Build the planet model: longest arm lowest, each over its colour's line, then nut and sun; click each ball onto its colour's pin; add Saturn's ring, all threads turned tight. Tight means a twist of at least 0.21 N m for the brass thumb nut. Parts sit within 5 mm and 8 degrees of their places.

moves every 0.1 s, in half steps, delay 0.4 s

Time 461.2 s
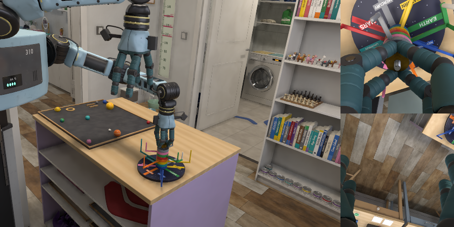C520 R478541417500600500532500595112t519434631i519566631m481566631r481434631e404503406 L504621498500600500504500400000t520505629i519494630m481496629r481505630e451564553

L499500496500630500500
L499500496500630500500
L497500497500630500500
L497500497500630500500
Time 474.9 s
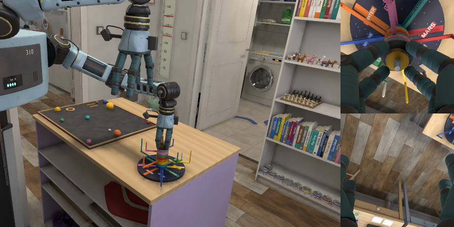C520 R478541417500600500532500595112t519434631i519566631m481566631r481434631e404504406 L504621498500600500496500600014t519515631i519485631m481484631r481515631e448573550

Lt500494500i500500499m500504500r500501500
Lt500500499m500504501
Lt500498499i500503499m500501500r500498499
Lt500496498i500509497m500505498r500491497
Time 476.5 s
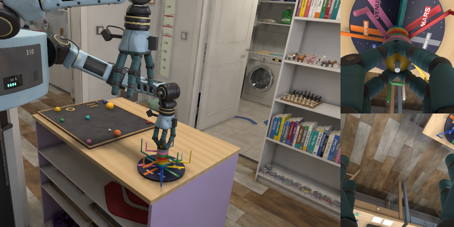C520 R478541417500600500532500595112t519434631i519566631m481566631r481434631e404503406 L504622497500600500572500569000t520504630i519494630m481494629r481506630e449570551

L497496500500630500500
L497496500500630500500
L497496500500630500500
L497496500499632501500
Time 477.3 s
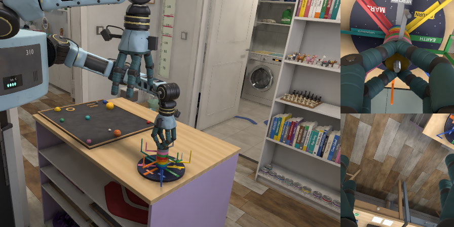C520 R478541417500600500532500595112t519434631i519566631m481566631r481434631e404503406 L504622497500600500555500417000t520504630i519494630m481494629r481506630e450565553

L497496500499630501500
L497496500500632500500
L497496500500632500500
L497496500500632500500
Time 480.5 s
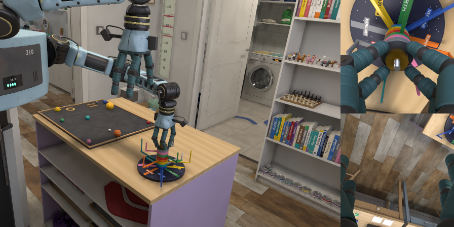C520 R478541417500600500532500595112t519434631i519566631m481566631r481434631e404504406 L504621497500600500469500405020t518518631i519482631m481482631r481518631e451563553

L496498499500370500500
L499498499500370500500
L497498500501368499500
L497498500501368499500
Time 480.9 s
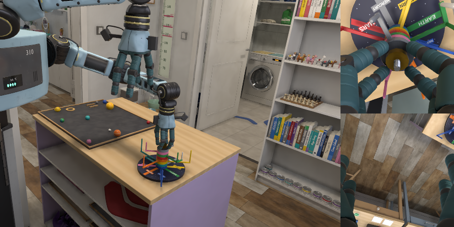C520 R478541417500600500532500595112t519434631i519566631m481566631r481434631e404504406 L504621498500600500549500413020t518518631i519482631m481482631r481518631e450565553

L496500499501370499500
L497498497500370500500e496518487
L496498499500370500500
L497498500500370500500
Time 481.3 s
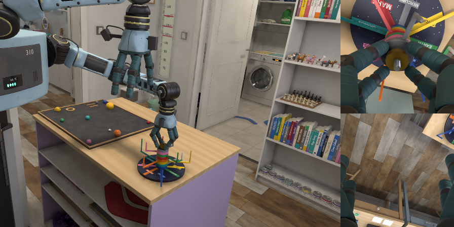C520 R478541417500600500532500595112t519434631i519566631m481566631r481434631e404504406 L504621498500600500597500477020t518518631i519482631m481482631r481518631e450567553

L497500500501370499500
L499498499500370500500
L499498499500370500500
L497498500500368500500t500495500i500505500m500506500r500495500
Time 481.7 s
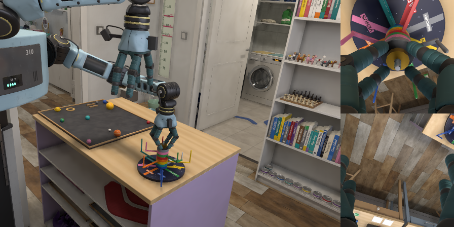C520 R478541417500600500532500595112t519434631i519566631m481566631r481434631e404504406 L504621497500600500583500555020t518518631i519482631m481482631r481518631e449570552

L497500500501368499500
L497500500501374499500t500495500i500505500m500506500r500495500
L497500500500412500500t500495500i500505500m500506500r500495500
L497500500500454500500t500495500i500505500m500506500r500495500
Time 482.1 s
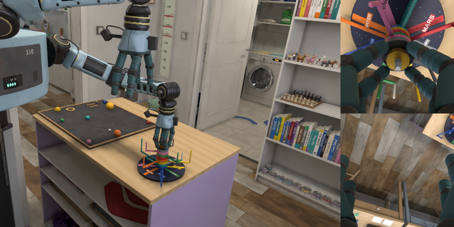C520 R478541417500600500532500595112t519434631i519566631m481566631r481434631e404504406 L504621497500600500506500600016t518516631i519484631m481484631r481516631e448572550

Lt500495500i500505500m500506500r500501500
Lt500499499i500502499m500502499r500498499
Lt500496498i500507497m500507497r500493497
Lt500493496i500511495m500511494r500487495
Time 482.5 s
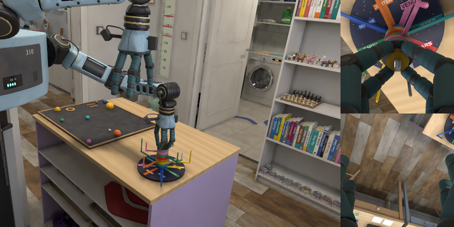C520 R478541417500600500532500595112t519434631i519566631m481566631r481434631e404504406 L504621497500600500458500591006t518511631i519488631m481490632r481511631e447574549

Lt500494497i500509496m500509495r500490496
L497498500500506500500m500509496
L497498500500540500500r500494498
L497498500500582500500t500496499i500505498
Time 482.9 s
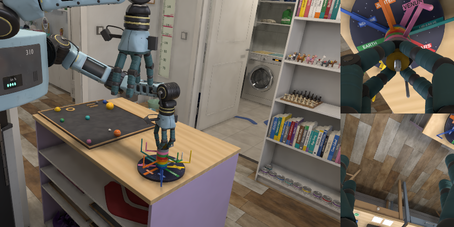C520 R478541417500600500532500595112t519434631i519566631m481566631r481434631e404504406 L504622497500600500457500590003t519509631i519491631m481492631r481510631e447574549

L497498500500612500500i500506498
L497496500500622500500t500496499i500507497m500508497r500492497
L497498500500624500500t499495498i500509496m500510496r500491496
L497498500500624500500t499494497i500511495m500511495r500489495
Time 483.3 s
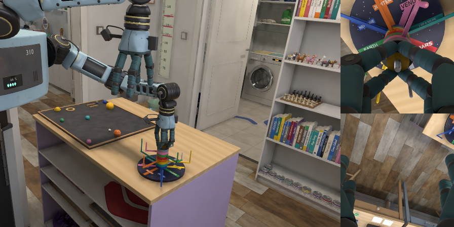C520 R478541417500600500532500595112t519434631i519566631m481566631r481434631e404503406 L504622497500600500478500598000t519507630i519493630m481494630r481508630e448573550

L497496500500624500500
L497496500500624500500
L497496500500626500500
L497496500500626500500
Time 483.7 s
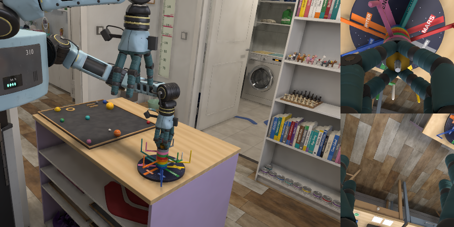C520 R478541417500600500532500595112t519434631i519566631m481566631r481434631e404503406 L504622497500600500553500585000t519506630i519493630m481495630r481507630e449571551

L497496500500626500500
L497496500500624500500
L497496500500624500500
L497496500500626500500
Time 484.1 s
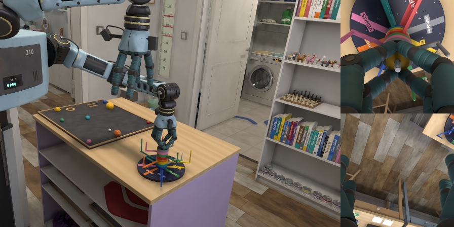C520 R478541417500600500532500595112t519434631i519566631m481566631r481434631e404503406 L504622497500600500597500523000t519506629i519493630m481496630r481506630e449568552

L499496499500626500500
L499496499500626500500
L499496499499624501500
L499496499499624501500
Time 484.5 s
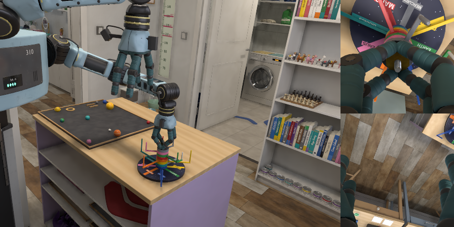C520 R478541417500600500532500595112t519434631i519566631m481566631r481434631e404503406 L503622497500600500579500439000t519505629i519493630m481496630r481506630e450566553

L499496499500624500500
L499496499500626500500
L497496500500626500500
L499496499500626500500
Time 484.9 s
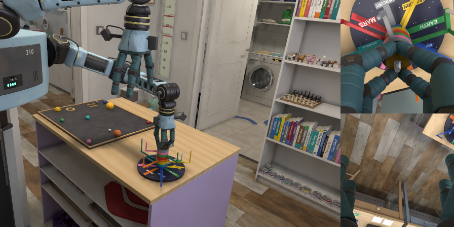C520 R478541417500600500532500595112t519434631i519566631m481566631r481434631e404504406 L504622498500600500523500403000t519505629i519493630m481496630r481506630e451564553

L497496497500626500500
L497496497499626501500
L497496497499626501500
L496496499499620501500
